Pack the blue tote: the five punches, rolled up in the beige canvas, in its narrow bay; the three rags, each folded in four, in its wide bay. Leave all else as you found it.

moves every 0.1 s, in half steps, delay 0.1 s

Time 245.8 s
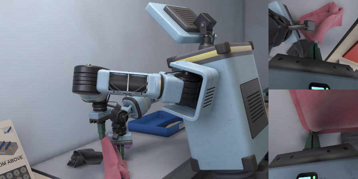C508 R476638587500600500400500494003e538559626 L457604566500600501457501410003e459530492

hold
R503508500
hold
hold
hold
hold
hold
hold
hold
R503506500
hold
R501508502
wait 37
R508490507500492500500 L502492499500502500500
R516472513500484500500 L503484498500504500500
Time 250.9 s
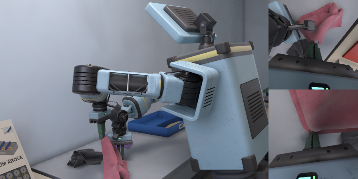C508 R476638587500600500400500494003e538559626 L457604566500600501457501410003e458530491

R516460518502482499500 L503478498498504501500
R516456518500482497500 L505478496498504501500
R519452521499480498500 L505476496500504500500
R520448522500480500500 L503474498500504500500
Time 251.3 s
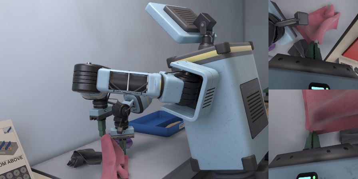C508 R479630590500600500402500481003e539554633 L458600565500600500454500411003e459528491

R521442524500480500500 L507470502500504500500
R525436526500478497500 L511464504500506500500
R528430529500478497500 L517460509498506501500
R529424533500478500500 L522456515498506501500
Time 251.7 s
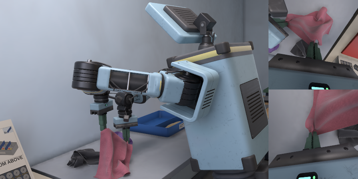C508 R484617596500600500406500466003e542545642 L460593566500600501451500413003e459526490

R531420536500478500500 L527452522
R533420538502478499500 L529452523499504498500e505470522
R531426536500478497500 L528454526499506498500e505468526
R533428538499478498500 L529456528500506500500
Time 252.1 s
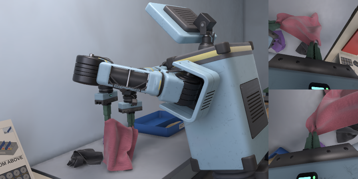C508 R491600603500600501413500450003e549535652 L465583570500600500448500415003e460520494

R533430538500480500500 L529458530500506500500
R534434540500482500500 L529460530
R534438540499484498500 L529464533502504499500
R535440541500484497500 L531464536502504499500
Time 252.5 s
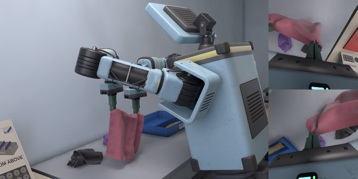C508 R498584611500600500422500438003e557528661 L471573576499600500445499417003e461515500

R535442541502484499500e542468528 L533464538500504500500
R535444544500484500500e545470528 L535464541500504500500
R536444546500484500500e547476527 L536468543500504500500
R537448547500486500500e545480525 L536470546500504500500
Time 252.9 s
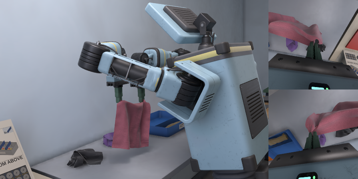C508 R506571620500600500430500428003e566521667 L478565584500600500442500418003e464510509

R536450548500486500500 L538468549500504500500
R533456545500486497500 L537474547499504498500e521480552
R522470528502490499500 L522482528
L506494508
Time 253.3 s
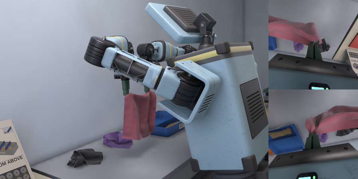C508 R514560631500600500438500421003e577517673 L486559595500600500440500420003e468506521

R499502498
hold
L500500500
hold
